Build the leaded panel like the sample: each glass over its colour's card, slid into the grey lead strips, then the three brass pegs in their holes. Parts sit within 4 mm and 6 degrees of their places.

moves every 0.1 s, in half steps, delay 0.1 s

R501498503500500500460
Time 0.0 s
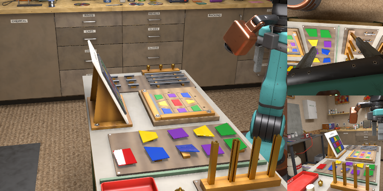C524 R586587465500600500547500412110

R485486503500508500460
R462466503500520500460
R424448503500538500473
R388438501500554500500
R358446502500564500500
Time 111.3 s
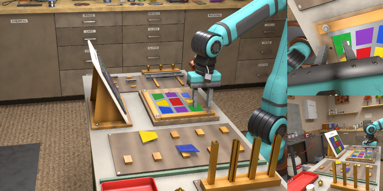C524 R554642539500600500402500479031

R398466592500446500500
R382476607500440500500
R372480614500436500500
R371484618502434501500
R369488619502434501500
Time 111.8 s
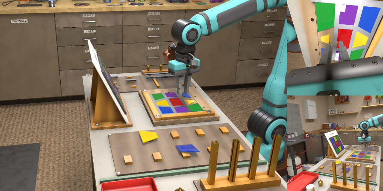C524 R535636555501600499415500448022

R370492620500434503500
R370494620500434503500
R369498621500434503500
R369498621501434502500
R369502619501434502500
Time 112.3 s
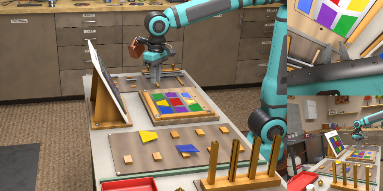C524 R510635577501600499446500416022

R370502619503434501500
R369506619501434502500
R371508617501434502500
R375514613500436502500
R386518605502440502500
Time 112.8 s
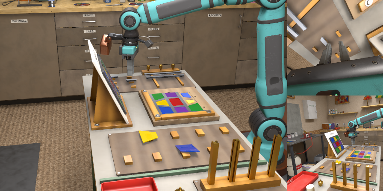C524 R487635598501600500483500402022

R409524583502452502500
R433526561502462502500
R462520536
hold
hold
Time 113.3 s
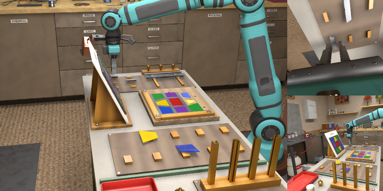C524 R467640616501600500519500402022

hold
hold
R502512498
R502524498
R502528498
R502524500
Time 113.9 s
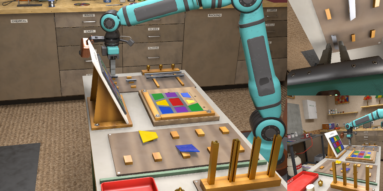C524 R466642617500600500521500402022

hold
R502504500500500500487
hold
hold
hold
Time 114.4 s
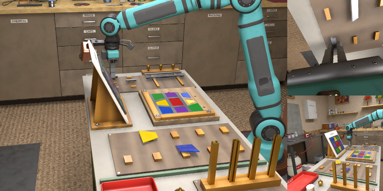C524 R466646617500600500520500402012

R502494498
R502486498500500500497
R507474495
R524462483500496500500
R547454461500492502500
R580456433500488502500
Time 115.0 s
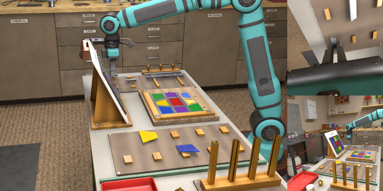C524 R467643616500600500521500402011

R607460409500486502500
R626470395500484500500
R635476388500482500500
R637482385500482500500
R639486384498482499500
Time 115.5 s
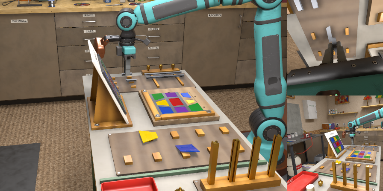C524 R485636600499600501530501405011

R638490384498482499500
R640494385499482497500
R640496385499482497500
R640500385499482497500
R638502385498484499500
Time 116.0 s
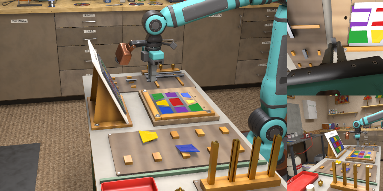C524 R512635578500600501541501409011

R637506387498484499500
R631512390498484499500
R623516398498484499500
R599524418498486499500
R574526439498490499500
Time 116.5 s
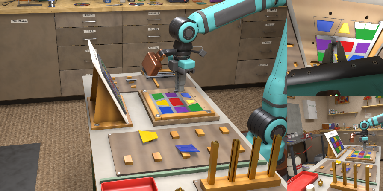C524 R537636556500600501551501414011

R543522466498494499500
R521512483
hold
hold
hold
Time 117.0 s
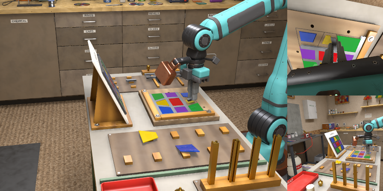C524 R547640548500600500555500417011

R503510499
R503520499
R499526497
R493522496
hold
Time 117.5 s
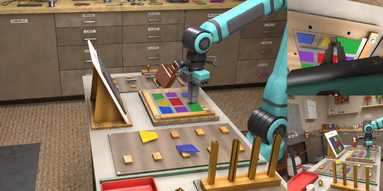C524 R547643548500600500555500417011

R497506498500500500504
hold
hold
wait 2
R502500494
R502500487
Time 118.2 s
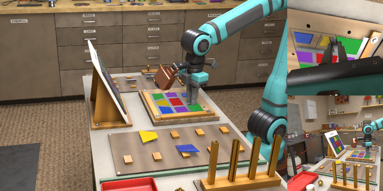C524 R546644548500600500555500417015

R502500482
R502500482
hold
hold
hold
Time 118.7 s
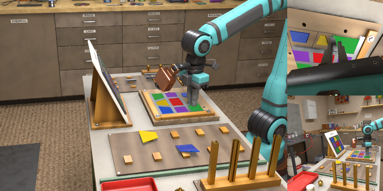C524 R546644545500600500555500417015

hold
R500498500499500502504
R499494502
R498484503
R497472501500498500540
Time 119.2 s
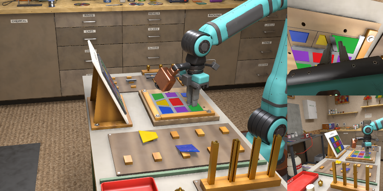C524 R546644545500600500555500417019

R487460484500486500540
R473454461500472500522
R449458429500454500500
R430464403500440500500
R416476385500430500500
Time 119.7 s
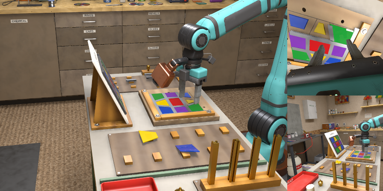C524 R541637539500600500568500426062

R411484374500426500500
R410490372500426500500
R410496370500426500500
R408502372498426501500
R409508375498426501500
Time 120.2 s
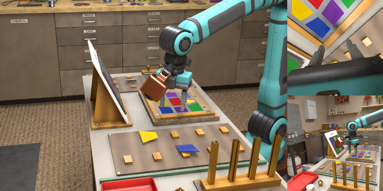C524 R524635514500600501594500467062

R414514381498428501500
R421520390498434500500
R437528411498446500500
R455530437498458500500
R475524464500474500500
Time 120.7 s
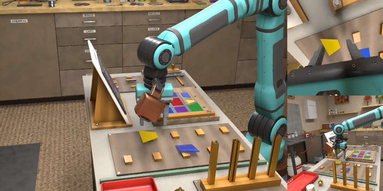C524 R508639493500600500599500512062

hold
hold
hold
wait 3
R501498504
hold
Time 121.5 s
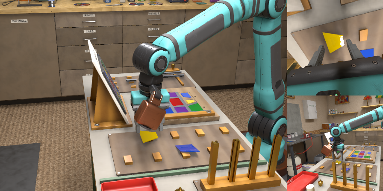C524 R505641489500600500598500520062

hold
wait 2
R500512500
R500524500498498500500
R500530500
R500524500
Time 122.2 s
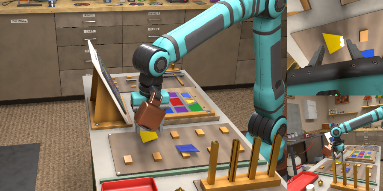C524 R505643489500600500598500520062

R502514502
hold
hold
hold
R502498500500500500485
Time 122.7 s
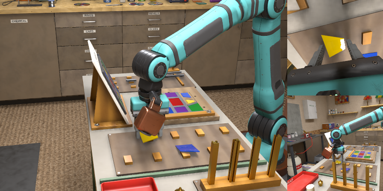C524 R505646489500600500598500521062

hold
hold
hold
R500494502
R500486502
R503472505
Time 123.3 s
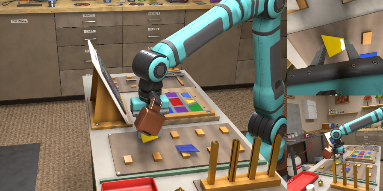C524 R505646489500600500598500521052

R512460521
R526452542
R547452575
R566456602
R579464621
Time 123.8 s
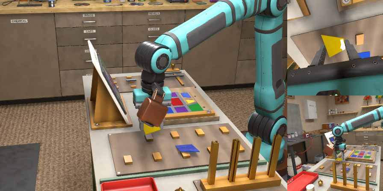C524 R507641492500600500598500521052

R583472630
R585480632
R584486634
R586492634
R586496634
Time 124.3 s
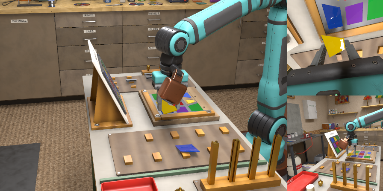C524 R522635516500600499598500521052

R586500634
R585504632
R582512627
R576518616
R561526592
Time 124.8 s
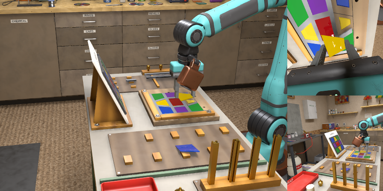C524 R538635541500600499598500521052

R543530566
R525524538
hold
hold
hold
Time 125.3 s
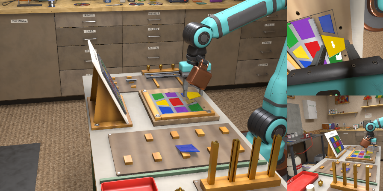C524 R548640557500600500598500521052

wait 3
R502498500
hold
hold
R502512500
R502524502
R502528502
R500522502
R502512502
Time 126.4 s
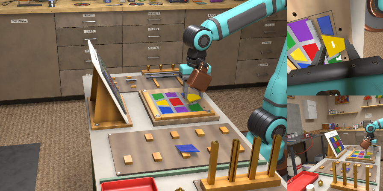C524 R549643557500600500598500521052

R502506500500502502510
R502502500500502500504
hold
R500498500500500500500
hold
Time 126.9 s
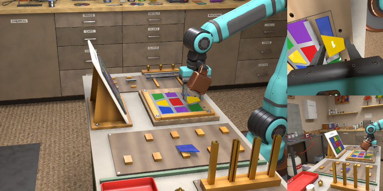C524 R549645557500600500598500520056

R502490502
R506484501
R528484504
R552490505
R552502504
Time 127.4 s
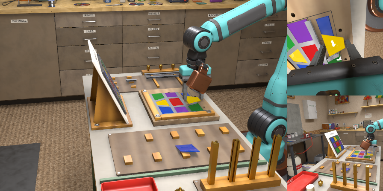C524 R549644557500600500598500520056

R533510500
R504510491
R484506478
R477502471
R477502471
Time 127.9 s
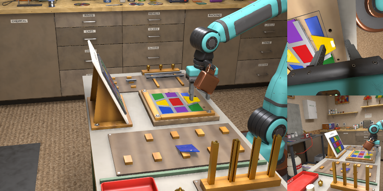C524 R554645557500600500598500520056

R484502478
hold
hold
hold
hold
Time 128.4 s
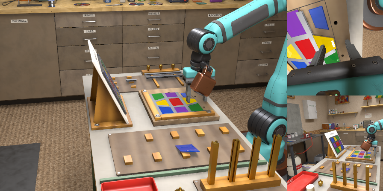C524 R551645553500600500598500520056

R500488498
R498474502500502500466
R483462515500514500500
R462454535500532500500
R431456562500552500500
R405464583500568500500
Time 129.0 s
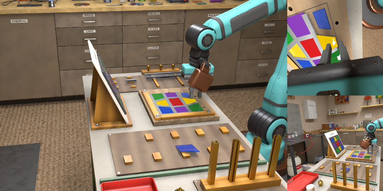C524 R550641553500600500599500517022

R389472598500578500500
R380480605500584500500
R377486607502586500500
R377492609502586501500
R375496610503584501500
